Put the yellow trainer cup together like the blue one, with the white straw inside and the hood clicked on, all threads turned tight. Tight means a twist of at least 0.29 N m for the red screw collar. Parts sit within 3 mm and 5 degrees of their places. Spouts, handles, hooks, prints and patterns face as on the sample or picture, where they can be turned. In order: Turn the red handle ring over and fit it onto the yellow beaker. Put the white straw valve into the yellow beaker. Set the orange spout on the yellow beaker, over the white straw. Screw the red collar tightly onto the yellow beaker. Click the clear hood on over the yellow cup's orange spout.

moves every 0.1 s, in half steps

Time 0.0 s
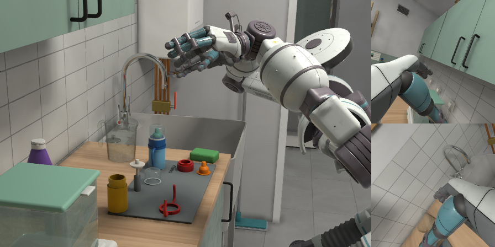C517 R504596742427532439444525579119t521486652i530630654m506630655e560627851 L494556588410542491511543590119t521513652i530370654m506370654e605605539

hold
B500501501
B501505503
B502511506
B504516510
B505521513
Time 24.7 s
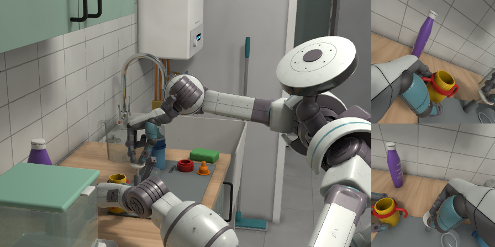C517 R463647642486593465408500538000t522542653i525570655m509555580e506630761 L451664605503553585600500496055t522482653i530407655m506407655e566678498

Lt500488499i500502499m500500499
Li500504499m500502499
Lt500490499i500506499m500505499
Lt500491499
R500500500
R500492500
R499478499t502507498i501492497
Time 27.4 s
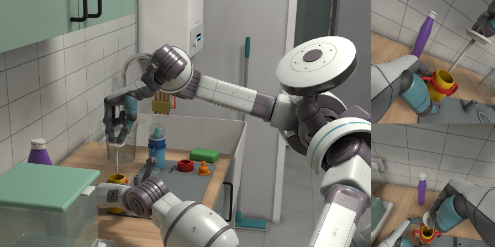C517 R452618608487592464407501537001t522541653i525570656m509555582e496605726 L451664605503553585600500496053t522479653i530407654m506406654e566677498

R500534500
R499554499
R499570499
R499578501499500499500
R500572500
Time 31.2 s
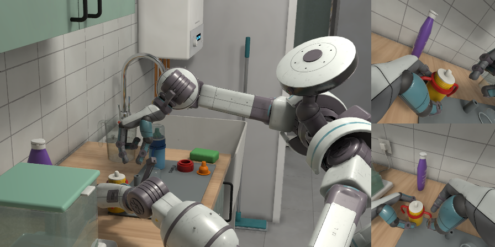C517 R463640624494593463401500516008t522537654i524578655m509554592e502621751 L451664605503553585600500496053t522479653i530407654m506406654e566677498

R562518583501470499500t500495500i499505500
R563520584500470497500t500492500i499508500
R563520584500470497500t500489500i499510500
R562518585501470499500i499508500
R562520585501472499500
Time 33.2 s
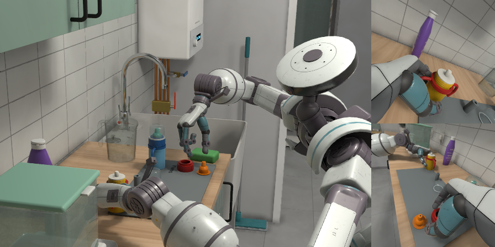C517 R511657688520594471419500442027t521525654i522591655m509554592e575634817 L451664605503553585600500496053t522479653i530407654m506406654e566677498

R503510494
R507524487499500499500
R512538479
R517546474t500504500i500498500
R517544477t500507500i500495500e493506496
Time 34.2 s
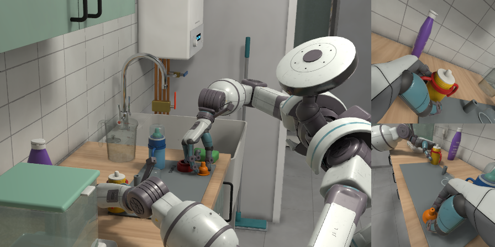C517 R516670681522593471419501442014t522534654i523584655m509554592e573636816 L451664605503553585600500496053t522479653i530407654m506406654e566677498

Rt500503499i500497499
Rt500507498i500494498m500500497
Rt501509498i501493498m500499496
Ri501493498m500500496
Rm500500496
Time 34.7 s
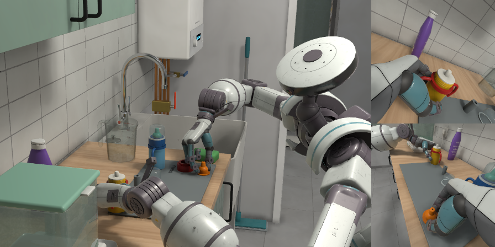C517 R516670681522593471419501442013t522535653i523582654m509554589e573636816 L451664605503553585600500496053t522479653i530407654m506406654e566677498

Ri501492499m500500496
Rm500500496
Rm500500496
R499492499t501508498m500500496
R499480496m500500496
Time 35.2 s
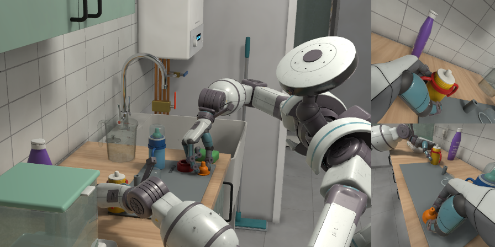C517 R516669681522593471419501442013t522535653i523582655m509554582e573636816 L451664605503553585600500496052t522479653i530407654m506406654e566677498

R493466487500504500500
R481452476500508500500i501491498m500501498
R467446462500514500500
R453450448500520500500
R444458434500524500500e389490442
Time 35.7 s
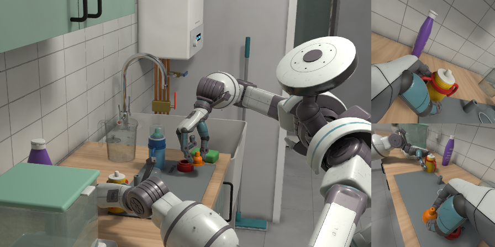C517 R509657673518593469413501451013t522535653i523582655m509555579e557635809 L451664605503553585600500496052t522479653i530407654m506406654e566677498

R437466427500526500500e384486432
R432470423501526501500e384486424
R432472423501526501500e391486420
R434472422500526503500e400482414
R434472422500528503500e407476409
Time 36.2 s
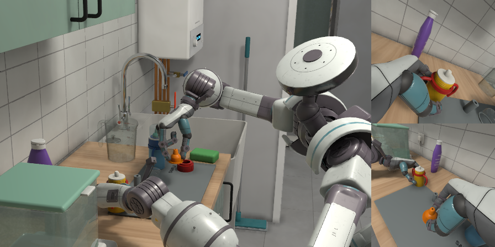C517 R491648652511593465404501473013t522535653i523582655m509555579e528631788 L451664605503553585600500496053t522479653i530407654m506406654e566677498

R431472422500528503500e414474405
R431472422500528503500e422470402
R434474422501526501500e429470401
R434472422501526501500e438466403
R431476422500528503500
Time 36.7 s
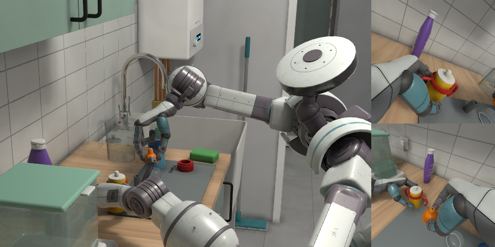C517 R473640631502593464400501498013t522535653i523582655m509555579e507623762 L451664605503553585600500496052t522479653i530407654m506406654e566677498

R431478422500528503500
R434486425500526503500
R438498429500524503500
R448506441500520503500
R463512461500514500500
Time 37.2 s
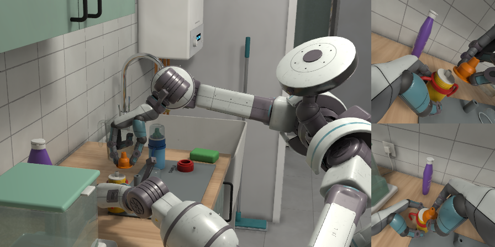C517 R456637611493593465402501520013t522535653i523582655m509555579e497617736 L451664605503553585600500496053t522479653i530407654m506406654e566677498

R477512478499508501500
R490510493 Lt500490499m500503500
R497506500
hold
hold
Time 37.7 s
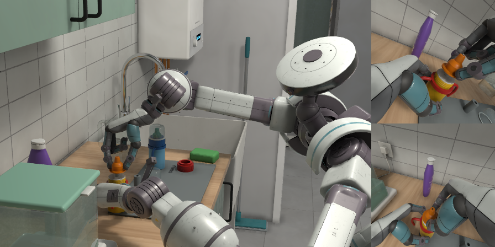C517 R453639608491593464403500524013t522535653i523582655m509555579e496618732 L451664605503553585600500496053t522479653i530407654m506406655e566677498

hold
hold
R497502500500500503500
R496502501500500506500
R497506503
R499510501
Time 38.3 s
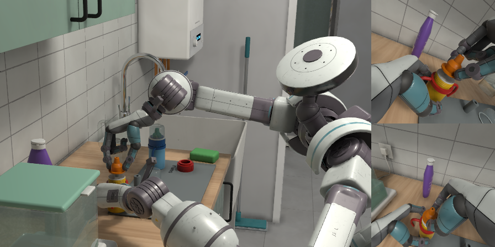C517 R452640608489593464403497524013t522535653i523582655m509555579e496618733 L451664605503553585600500496053t522479653i530407654m506406655e566677498

R499512501
R497512500
R499514499
R499516499
R500518500
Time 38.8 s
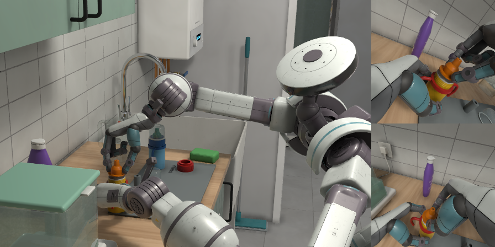C517 R452642608489593464403497524013t522535653i523582655m509555579e496620733 L451664605503553585600500496053t522479653i530407654m506406655e566677498

R500518500
R499516499
R499512499t499507499m500501500
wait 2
R500504500t500504499i501495499
R499502499t500500499i500499500m500499500
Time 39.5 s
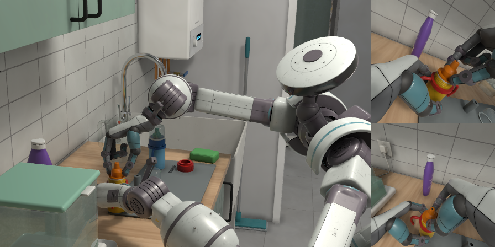C517 R452643608489593464403498524014t522535653i523582655m509556579e496620734 L451664605503553585600500496053t522479653i530407654m506406655e566677498

R499500499t500499500i500501500
hold
Rt500499500i500501500
Ri500501500
R500492500t500495500i499505500m500500501
R500480500t500494500i499505500m500499507
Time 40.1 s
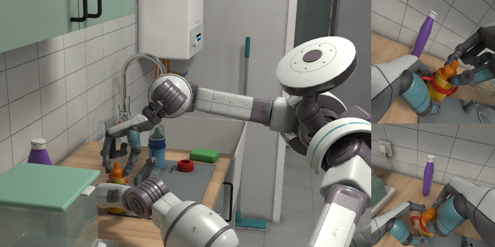C517 R452642608489593464403498524020t522531653i522587655m509555580e496620733 L451664605503553585600500496053t522479653i530407654m506406655e566677498

R500456500m500500507
R500440500m500500508
R499452499m500500507
R499478499m500500503
R497494500m500500503
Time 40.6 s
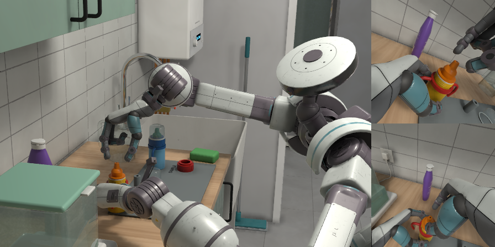C517 R452632608489593464403498524024t522527653i522589655m509554590e496614732 L451664605503553585600500496053t522479653i530407654m506406655e566677498

Rm499500502
hold
R500500500
hold
Rt500495502i501506501m500500506
Rt499483503i500519502m499506527
Rt500473502i507530501m498533552
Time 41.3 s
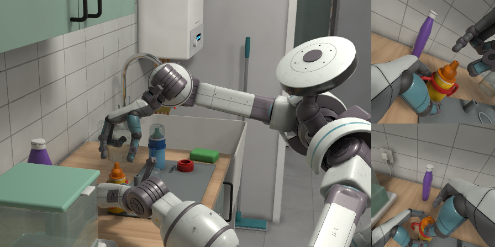C517 R452632608489593464403498524044t521515656i523604657m507556612e496614732 L451664605503553585600500496053t522479653i530407654m506406655e566677498

Rt501470498i507527498m500563552
Rt501476496i509520496m501565530
Ri506511498m503543508
Rm502519500
hold
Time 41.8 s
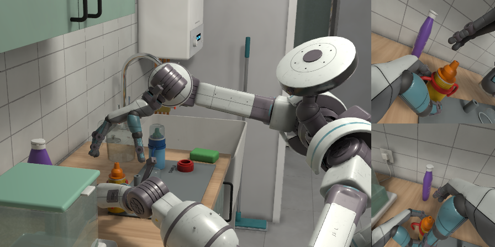C517 R452632608489593464403498524119t522486652i533630654m509629655e496614732 L451664605503553585600500496053t522479653i530407654m506406655e566677498

R500500503t500501500i500496501m500498499 Lt499487498i499508499m501505499
R506500511503496500500t500505501i500493501m500493500 Lt500477496i499514498m501509498
R515500525504490501500t499508501i500491500m500490500 Lt501467492i499521496m500512497
R526502548506484503500t499510501i501494499m500490500 Lt501467492
R538504567507476501500t499510500i501496498m500489500 Lt501466492i499521496m500513497
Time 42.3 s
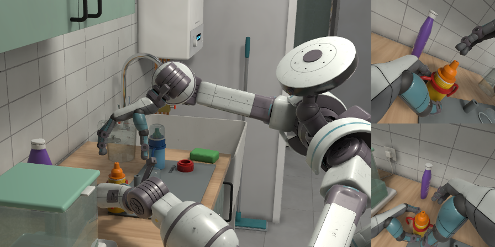C517 R457632616490594467401495515100t521497653i534617655m509618654e498614739 L451664605503553585600500496051t522478653i530408654m506407655e566677498

R545510580510470501500t500510500i500495499m500489500
R549516587513468501500t500510500i500493500m500489500
R551522588513466501500t500511500i500491500m500495500
R551524588513466501500t500505500i500496500m500495500
R551526588511466500500t500504500i500496500
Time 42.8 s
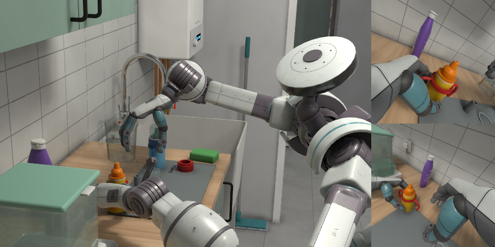C517 R471637640496597476402492484076t521510653i534607655m509605654e510620765 L451664605503553585600500496051t522478653i529408655m506407655e566677498

R551526588511466500500i500499500m500498500e568518594
R551528588514466500500t501513500i500493500m500494499e574514594
R552528590514466500500t500501500i500498500m500499500
R552528590513466501500i500499500m500501500
R551526588513466501500
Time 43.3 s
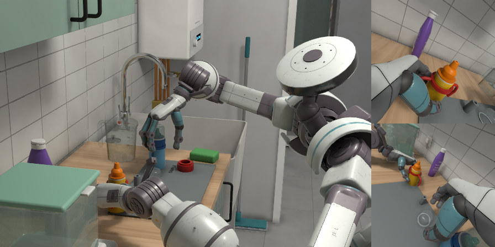C517 R485644665499599487412493453069t521514653i534603655m509603654e530625790 L451664605503553585600500496051t522478653i529408655m506407655e566677498

R552526587511466500500
R551528586511466500500
R546530581511468500500
R541530570511470500500e583504547
R529526550508476500500
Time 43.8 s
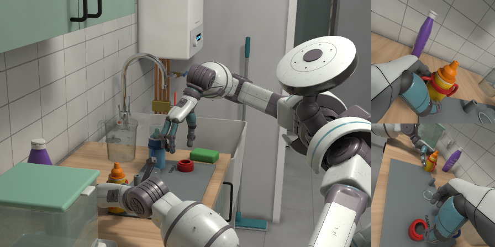C517 R497652686499600498430498429071t521512653i534604655m509603654e555629808 L451664605503553585600500496051t521478653i529408655m506407655e566677498

R517522531507484498500
R509516514504492499500
R500508503
hold
hold
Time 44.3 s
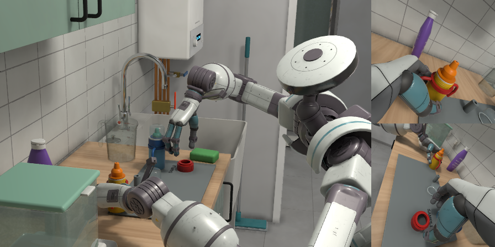C517 R499655689499600500433500425071t521512653i534604655m509603654e560630811 L451664605503553585600500496051t522478653i529408655m506407655e566677498

hold
R501512499
R504528496
R507544493501498499500
R508554491t500502500i500499500m500499500
R508550491t500505500i500495500m500495500
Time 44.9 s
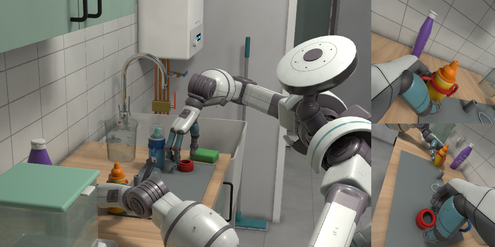C517 R500663688500600501434501425070t521513653i534603655m509603654e560633811 L451664605503553585600500496051t522478653i529408655m506407655e566677498

R507540496t500505500
R503526497t500505500i500495500m500495500
R501514499t500504500i500495500m500495500
Rt500504500i500495500m500495500
Rt500504500i500495500m500495500
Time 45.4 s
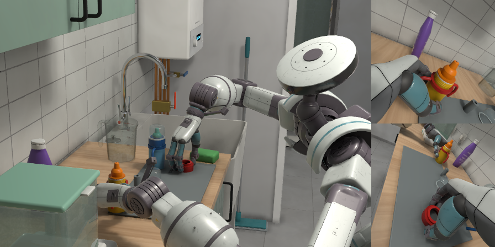C517 R501669687500600500434500425055t521520653i534595655m509595654e561635811 L451664605503553585600500496051t522478653i529408655m506407655e566677498

Rt500504500i500494500m500495500
Rt500499500i500494500m500501500
Rt500505499i500498499m500498499
Rt501518497i499494498m500493498
Rt502529494i499488497m500487496
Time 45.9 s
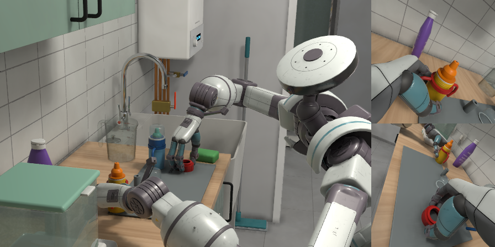C517 R501669687500600500434500425051t521521653i534592654m509593654e561635811 L451664605503553585600500496051t522478653i529408655m506407655e566677498

Rt503531493i498485497m499486496
R499498499i498484497m499484496
R499486499500502500500
R499470499500504500500t503530493m500485496
R494452492500506500500e479482490
